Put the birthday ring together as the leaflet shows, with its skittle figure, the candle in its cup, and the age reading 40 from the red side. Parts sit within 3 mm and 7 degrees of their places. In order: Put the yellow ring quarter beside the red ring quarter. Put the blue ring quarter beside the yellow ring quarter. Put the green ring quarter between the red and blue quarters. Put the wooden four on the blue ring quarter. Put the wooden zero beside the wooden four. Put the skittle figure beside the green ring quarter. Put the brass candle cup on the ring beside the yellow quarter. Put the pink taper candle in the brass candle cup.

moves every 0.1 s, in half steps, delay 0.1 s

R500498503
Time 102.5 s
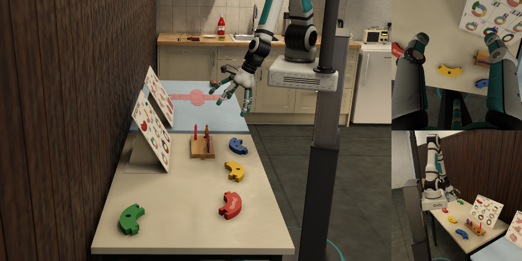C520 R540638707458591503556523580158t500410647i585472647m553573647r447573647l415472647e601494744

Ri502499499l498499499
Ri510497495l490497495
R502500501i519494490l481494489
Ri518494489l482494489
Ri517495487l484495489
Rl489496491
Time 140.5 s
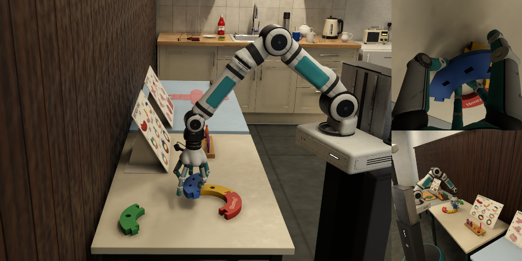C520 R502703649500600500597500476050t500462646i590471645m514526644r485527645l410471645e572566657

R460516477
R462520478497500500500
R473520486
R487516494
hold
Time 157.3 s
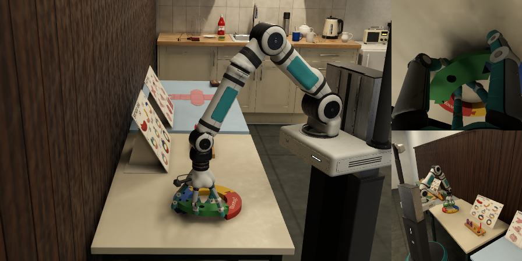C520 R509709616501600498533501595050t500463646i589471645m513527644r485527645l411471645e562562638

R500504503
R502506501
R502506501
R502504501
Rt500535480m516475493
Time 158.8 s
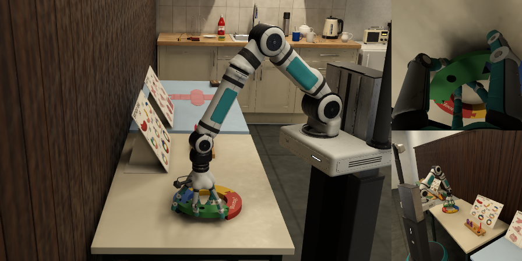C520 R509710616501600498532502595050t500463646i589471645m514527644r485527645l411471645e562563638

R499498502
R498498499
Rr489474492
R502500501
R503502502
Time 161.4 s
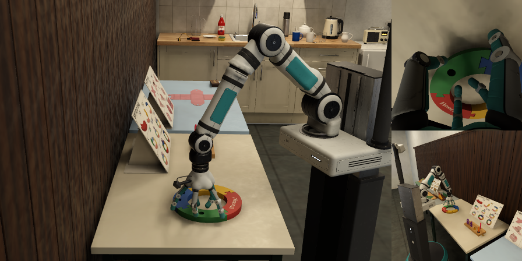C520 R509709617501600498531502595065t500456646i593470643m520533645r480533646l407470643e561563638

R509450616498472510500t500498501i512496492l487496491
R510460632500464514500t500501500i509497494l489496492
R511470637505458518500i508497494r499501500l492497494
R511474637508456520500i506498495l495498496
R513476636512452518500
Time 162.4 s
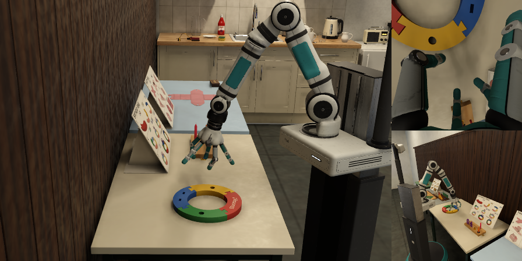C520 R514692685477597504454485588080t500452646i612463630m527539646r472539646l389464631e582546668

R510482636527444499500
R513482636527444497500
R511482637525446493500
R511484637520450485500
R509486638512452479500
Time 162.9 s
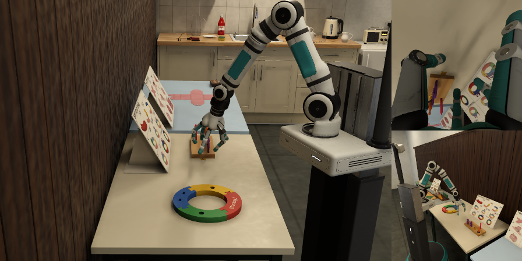C520 R517688721476596513418473550080t500452646i612463630m527539646r472539646l389464631e586546680

R508488639504452473500
R506492641497456473500
R506496641491460474500
R507504637489466478500
R506514624490472483500
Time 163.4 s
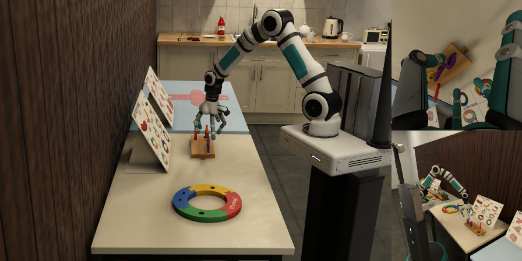C520 R520686758494600504401493512080t500452646i612463630m528539646r472539646l389464631e581556698

R507534588494480491500
R506550551500488497500
R503548519
R499534504
R500516497
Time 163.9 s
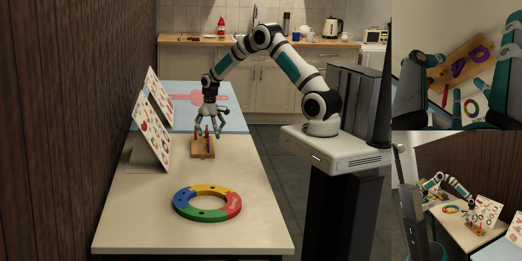C520 R522696775500600499400500499080t500452646i612463630m528539646r472539646l389464631e575571713

R500504497
hold
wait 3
R502498497
hold
hold
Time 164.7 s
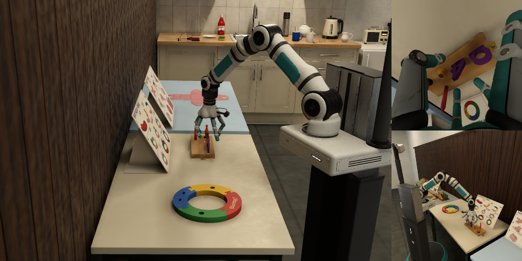C520 R521698775499600500400499499080t500452646i612463630m528539646r472539646l389464631e574572714

hold
R501510496t500503500m499497500r501497500
R499522494t500506500m497495500r503494500
R499530494t500509500m495492500r505492500
R501530496t500511500m494491500r506491500
R502524497t500511500m494491500r507491500
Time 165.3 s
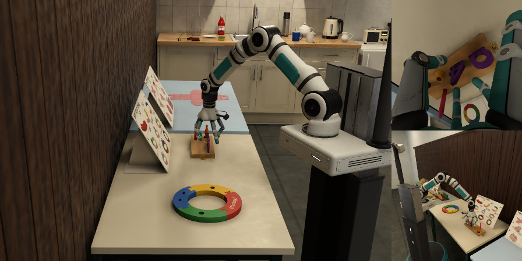C520 R521702774500600500400500499069t500458646i612463630m525535646r475534646l389464631e573574715

R501514498t500511500m493491500r507491500
Rt500511500m493491500r507491500
R501500498t500511500m493491500r507491500
Rt500511500m493491500r507491500
Rt500504499m498497499r502497499
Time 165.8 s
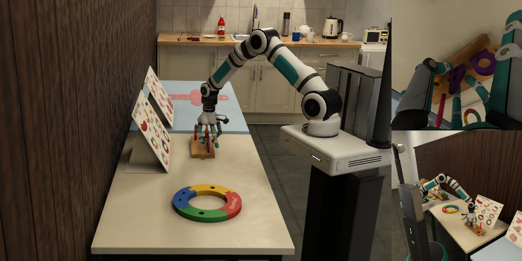C520 R521706774499600500400499499035t500475646i612463630m515521647r485521647l389464631e572576715

Rt500514493i498501502m492489494r508489494l501500501
Rt500502500i500500499m499498500r501498500l499500498
Rt500500502m499499502r501499502
Rt500498504m501500503r500500503
R501500498t500502501m498497501r502497501l497499497
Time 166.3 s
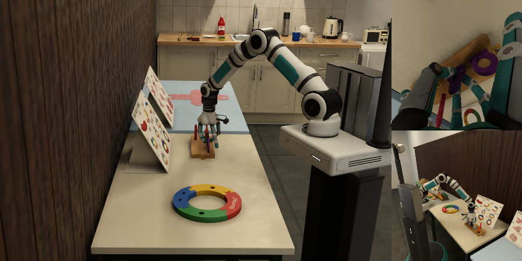C520 R521706773499600500400499499017t500485645i611464630m510514646r490514646l390464632e572576715

Rt500504500m497496500r503496500
Rt500505500m497496500r503495500
Rt500505500m497495499r503495499
Rt500503500m497495499r504495499
Rt500505497i500500501m497496497r503495497
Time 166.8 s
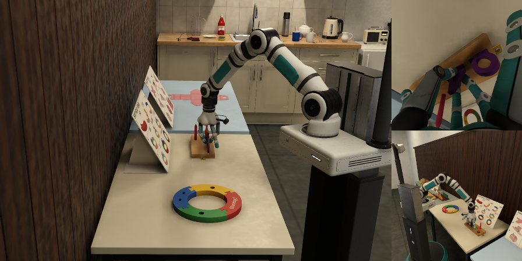C520 R521706773499600500400499499008t500488647i612464629m508510647r493510648l390465632e572576716

Rt500513492i498500502m493491493r507490493l500500499
Rt500520485i495501504m489486488r511485487l503501502
Rt500521485i494502505m488485488r512484487l505501504
Ri494502505l504501503
Rt500520487i494502505l503501502
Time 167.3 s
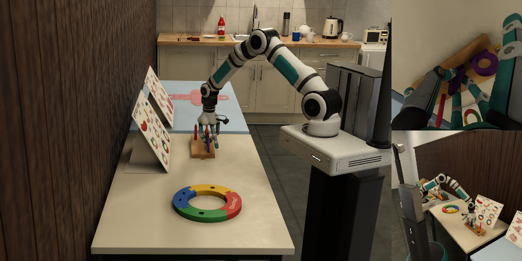C520 R521706773499600500400499499004t500490646i609464632m506509646r494508647l396466637e572576716

R503496500i494502505
R503484500i494502504
R501470498i494502504l498499499
R498458499i494502504
R492450497i493502504
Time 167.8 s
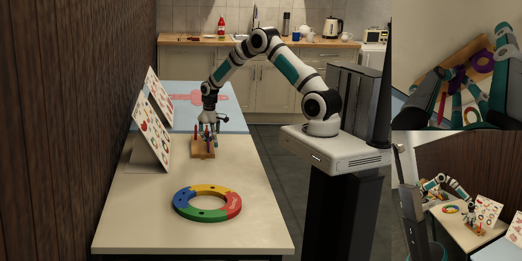C520 R521703774499600500400499499004t500490646i600467639m506509646r494508647l403468642e573574715

R468440483i493502504l499500499
R441438462500504500500i494502503m489485488
R432450426i495502502l501501501
R437470395498506499500r511484487l503501502
R453484375498506499500
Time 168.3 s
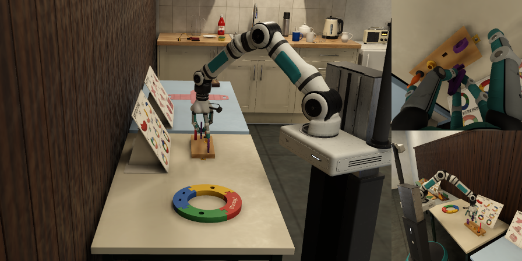C520 R511689765499600500400499501004t500490646i590470644m506509646r494508647l401468640e572568707

R466490367500506500500l501500500
R477492365500508500500l500500499
R483496364500508500500l501500500
R487498364499508502500t500520486l504501502
R490498364497508500500l506502503
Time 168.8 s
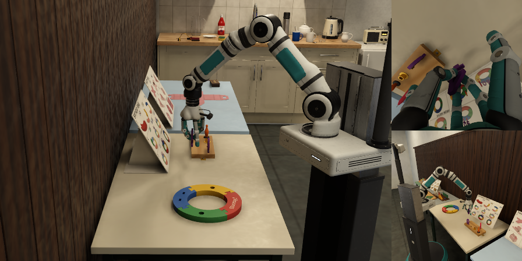C520 R501687731500600501400500507004t500490646i589471645m506509646r494508646l404469642e569560690

R493498363497508500500
R493500363500508500500
R493500363500508500500m490485489r510483488l502501501
R493500363497508500500
R492500365497508500500
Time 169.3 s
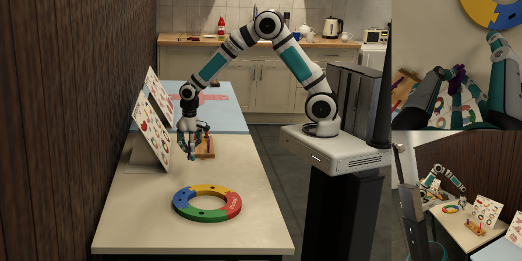C520 R498687694500600501401500515004t500490646i589471645m506509646r494508647l410471645e569554674

R492500365497506500500
R489502365497506500500
R488504367500506500500
R483510374500506500500
R481516384
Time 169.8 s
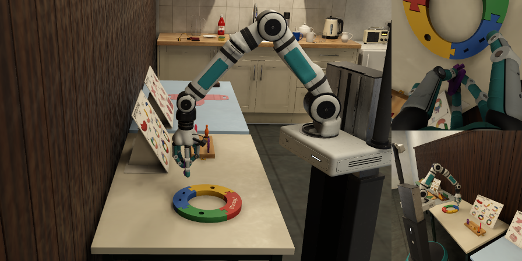C520 R494688658500600501402500522004t500490646i589471645m506509646r494508647l410471645e567554659

R485532414497502500500
R489544446497502500500
R494544477
R499532494
R500516503
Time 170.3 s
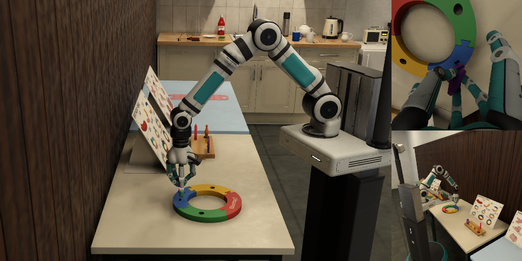C520 R490697637500600501403500524004t500490646i589471645m506509646r494508647l410471645e560561650

hold
hold
R502498501
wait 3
R502498504
hold
